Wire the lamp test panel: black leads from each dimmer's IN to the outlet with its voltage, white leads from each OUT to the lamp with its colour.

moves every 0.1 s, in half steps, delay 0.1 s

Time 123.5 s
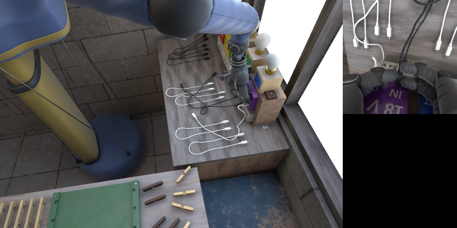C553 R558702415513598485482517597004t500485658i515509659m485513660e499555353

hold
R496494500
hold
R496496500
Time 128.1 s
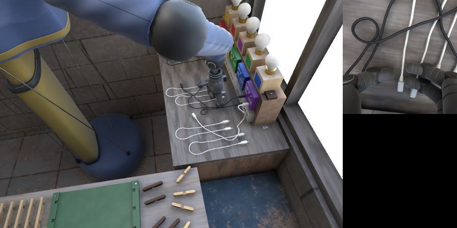C553 R535726431507600501480500598020t500478658i515520660m485520660e496569353

R500496477500514500500
R500498484500510500500
R501498497500506500500t500500501
R503498505
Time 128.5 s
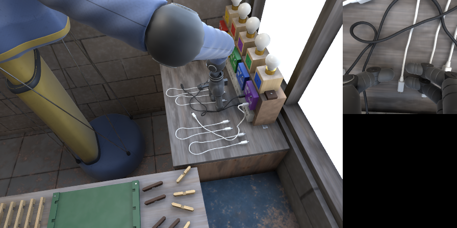C553 R535726427507600501489500599020t500478658i515520660m485520660e495569350

R508498507
R515496503
R519496501
R516498500
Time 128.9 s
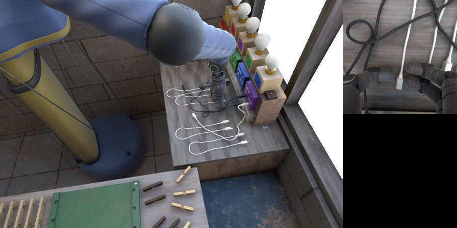C553 R537726428506600501490500599020t500478659i515520660m485520660e495570352

R509500499
R501502502t500500499
hold
hold
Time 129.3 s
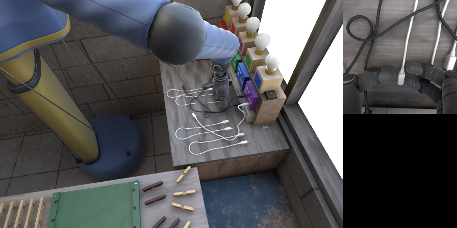C553 R540726428506600501490500599019t500478659i515519659m485520660e496570353

hold
Ri500502501
hold
hold
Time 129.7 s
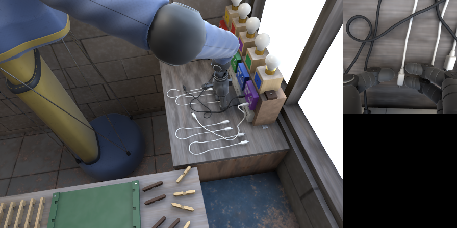C553 R540726428506600501490500599019t500478658i515519659m485520660e496570353

Rt500505500i500496501m500495500
R498498504
R499498505m500495500
R499498505t500503501i500496501m500495500
Rt500503501i500496501m500495500
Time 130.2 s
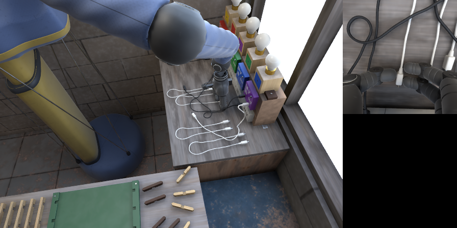C553 R540726429506600501490500599010t500483658i515516660m485516660e496570353

Rt500498500i500496500m500498499
Ri500495500m500500499
Ri500495500
Ri500495500
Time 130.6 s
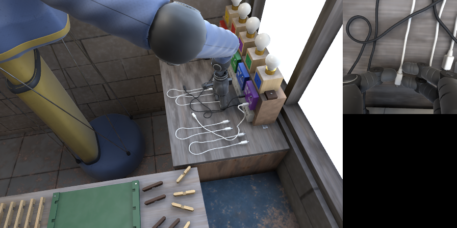C553 R540726429506600501490500599009t500482659i515512660m485514660e496570353

Ri500495500
Ri500495500
Rt500508497i500496498m500495498
Rt500515493i500491495m500489495
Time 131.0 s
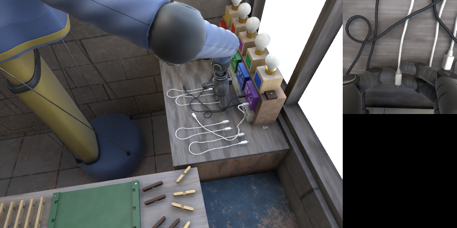C553 R540726429506600501490500599008t500481659i515508660m485514660e496570353

Rt500520489i500487491m500485492
Rm500485492
Rt500518489i500486491
R497492502m500485492
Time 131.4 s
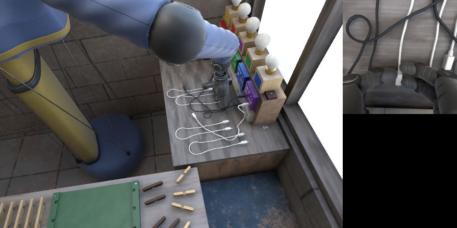C553 R540726429506600501490500599004t500484658i515508660m485513659e496570353

R496482500e501490497
R492460502e499480491
R489440502501498502500e497468483
R492422502499496503500
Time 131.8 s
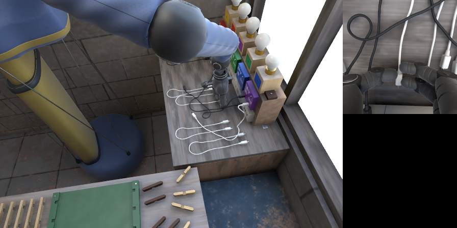C553 R539721429507600501490500599004t500484658i515508660m485513659e496566351

R499410505499496505500
R515414510
R531430510499498505500
R543458510
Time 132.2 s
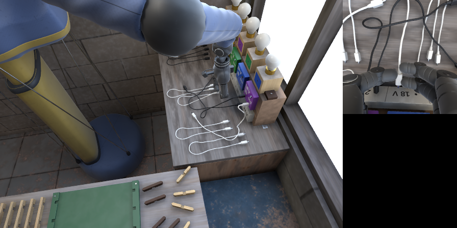C553 R540706429505600501488500599004t500484658i515508660m485513659e495559348

R544482509499498503500e516494528
R534496506e515496526
R520498502e510498517
R505498501e505504509
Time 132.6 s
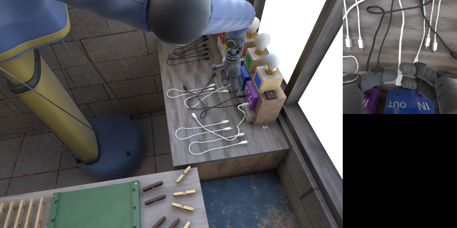C553 R549701431502600501486499599004t500484658i515508660m485513659e498556352

R500496500e502504503
Re498510501
hold
hold
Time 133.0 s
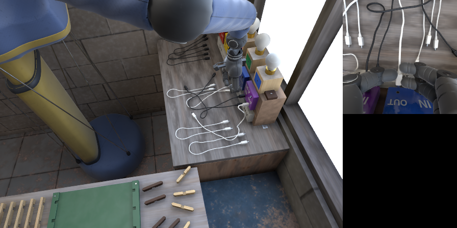C553 R550701431502600501486500599004t500484658i515508660m485513659e498557353

hold
hold
hold
hold
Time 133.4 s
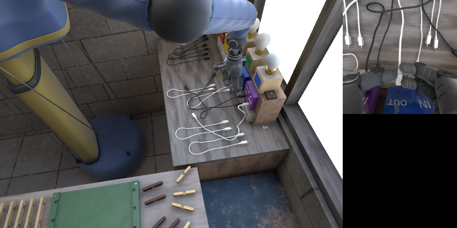C553 R550701431502600501486500599004t500484658i515508660m485513659e498557353

hold
hold
hold
hold
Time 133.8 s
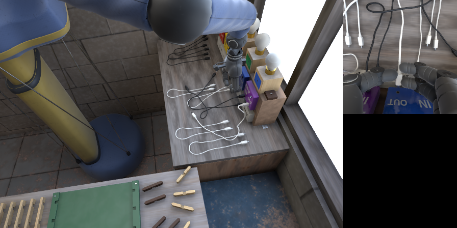C553 R550701431502600501486500599004t500484658i515508660m485513659e498557353

hold
R498496501499500498500
R503498501500500496500
R506498503500500493500
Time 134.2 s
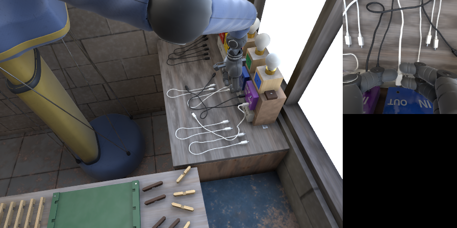C553 R550701431503600500486500599004t500484658i515508659m485513659e498557353

R506498503500500493500
R508498502501500495500
R508498502
R508496502
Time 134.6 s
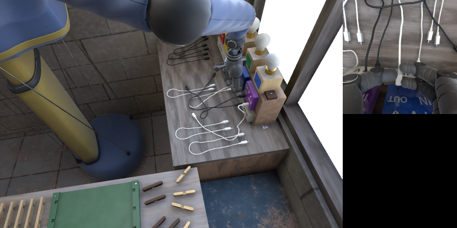C553 R553702431507600501486500599004t500484658i515508659m485513659e498557352

R509496504
R509496504
R511496503
R514494504
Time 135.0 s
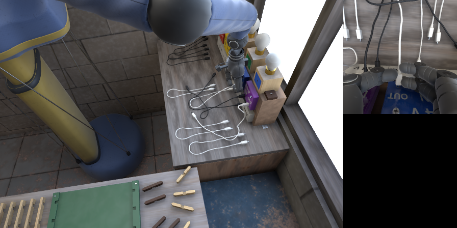C553 R554702432507600501486500599004t500484658i515508659m485513660e498558353

R516494504
R515496503
R511496503
hold
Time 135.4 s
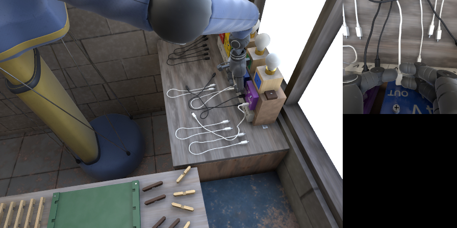C553 R556702432507600501486500599004t500484658i515508659m485513660e499558354

hold
R498498501
hold
hold
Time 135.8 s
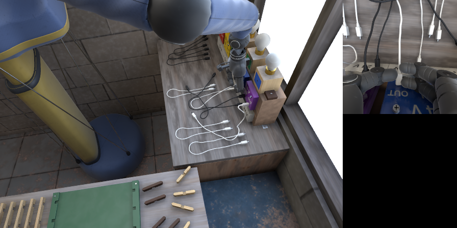C553 R556702432508600501486500599004t500484658i515508659m485513660e498558354

hold
R497496502
hold
hold
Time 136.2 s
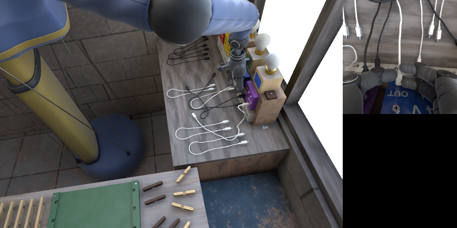C553 R555702432507600501486500599004t500484658i515508659m485513660e498558353

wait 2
Rt500517490i500487493m500486493
Rt500510494i500495496m500493496
Rt500500499i500506500m500502500
Rt500496500i500510500m500505500
Ri500510501m500505500
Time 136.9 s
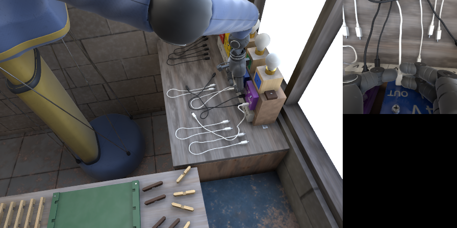C553 R555702432507600501486500599007t500483658i515511659m485514660e498558353

Rt500497500m500504500
Ri500503500m500502500
hold
R500496500i500499500
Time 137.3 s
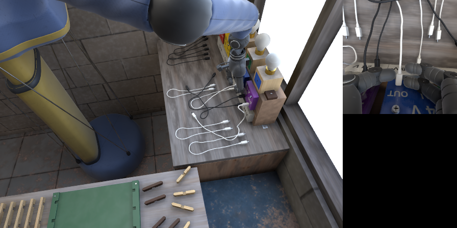C553 R555702432507600501486500599016t500480658i515519660m485519660e498558353

R503496501m500499500
R501494502t500501500
R497492502
R490486503
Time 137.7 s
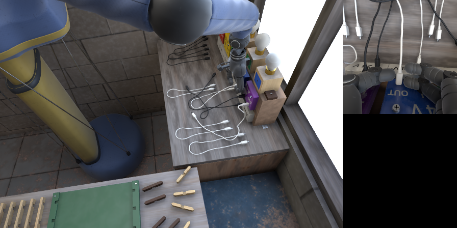C553 R556701432507600501486500599015t500480658i515518660m485518660e498558353

R483480507
R475474517
R461470536498500501500
R453478555494498501500
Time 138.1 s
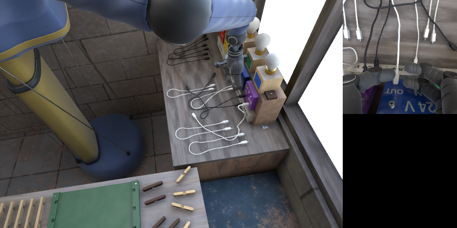C553 R551697435507600501486500599015t500480658i515518660m485518660e498556353

R451500567489494504500e533502566
R460526562484492504500
R475548549481492506500
R487554530482494505500
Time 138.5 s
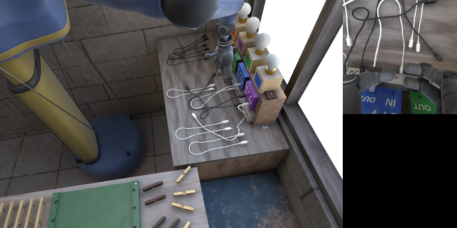C553 R543702448504599491481510598015t500481658i515518660m485518660e506559369

R498544513489496504500
R501526502494496501500
hold
hold
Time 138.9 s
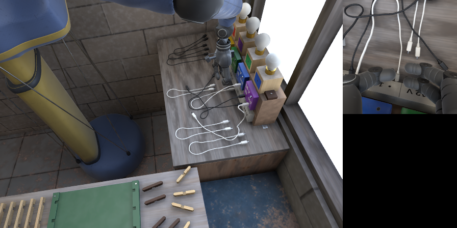C553 R543709449503599485478515596015t500481658i515518660m485518660e508563378

hold
hold
hold
R500510500505504497500t500498500i500502500m500502500
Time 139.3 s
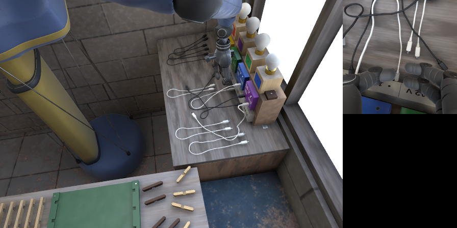C553 R543709449503599485478515596015t500481658i515518660m485518660e508563378

R501522497510506497500
R503534494514506496500
R504542495518506495500e481526463
R504544495518508492500e481526463
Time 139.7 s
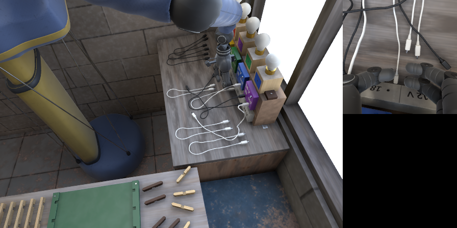C553 R544715449504600493482508598018t500479658i515520660m485520660e506566373

R505542497516508491500
R508536498
R511526496
R515516498
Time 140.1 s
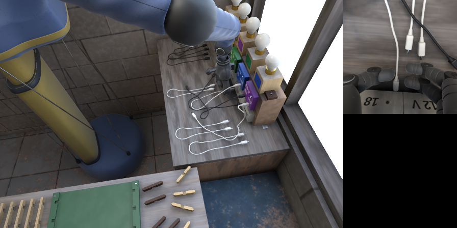C553 R546724448508600500487501599019t500479658i515520660m485520660e503571368

R517510502502500499500
R520504502
R519500501
R516498500
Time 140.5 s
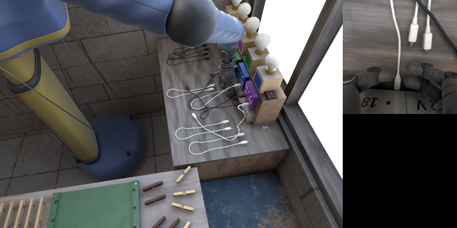C553 R551726448509600501487500599019t500479658i515520660m485520660e503573370

R508500502
hold
Ri500501501
hold
Ri500502502
R498498501t500505500i500498501m500496500
R500498500i500496501m500495500
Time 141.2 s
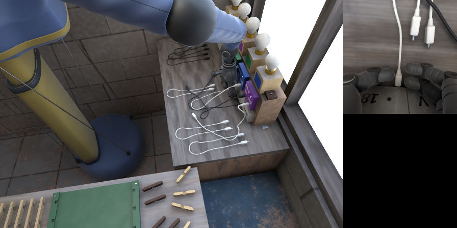C553 R553726448509600501487500599018t500479658i515519659m485520660e504574371

R503498501m500495500
Rt500504500i500496501m500495500
R500498500500500500500t500498500i500496501m500500499
R500498500i500496501m500501500
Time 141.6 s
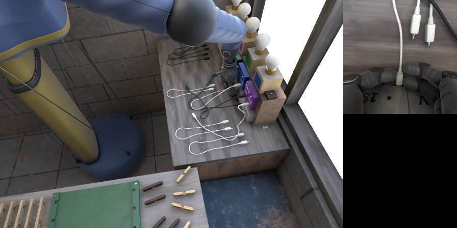C553 R553726448508600501487500599009t500484659i515514659m485515661e504574371

Ri500496501
Ri500496501
Ri500496501
Rt500504498i500499499m500497498
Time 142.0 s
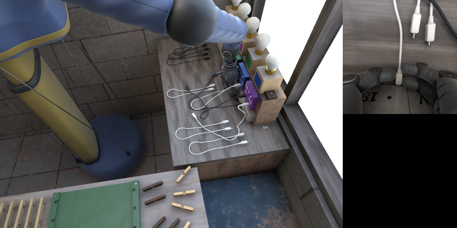C553 R554726448508600501487500599010t500481658i515510660m485516660e504574371

Rt500512495i500494496m500491496
Rt500518491i500489493m500486493
Rt500517490i500487492m500485492
Rt500517490
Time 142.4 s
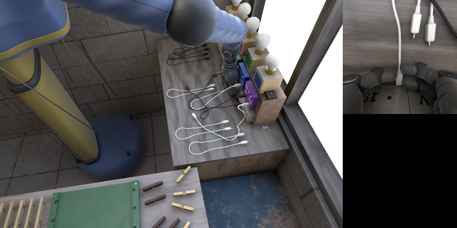C553 R554727448508600501486500599004t500485658i515509659m485514659e504574371

Ri500486493
hold
R493496500m500485493
R486494499
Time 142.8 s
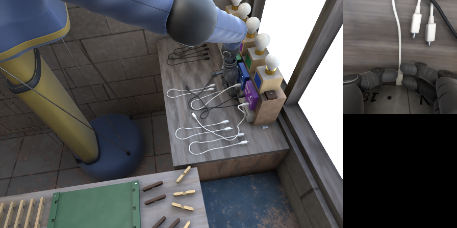C553 R554726448508600501486500599004t500485658i515509659m485514659e504574371

R474492503
R467486510
R465474523e502488499
R469462530
